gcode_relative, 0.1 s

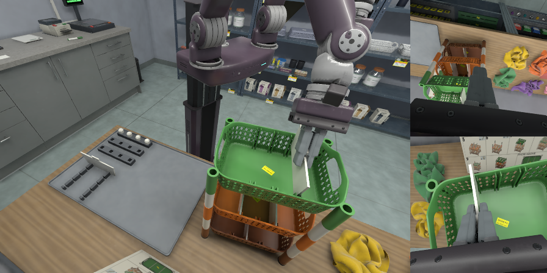R 530 -342 392, 25 -44 -86, -86 -51 0, 8. L 416 -2 480, 13 -34 -93, 93 37 -1, 0. Base. Camera 567 -671 680, -52 51 -68, 67 74 5

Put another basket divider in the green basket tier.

T1 G91 G1 X-0.1 Y0.7 Z-2.4 A0.0 B0.0 C0.0 S0.5
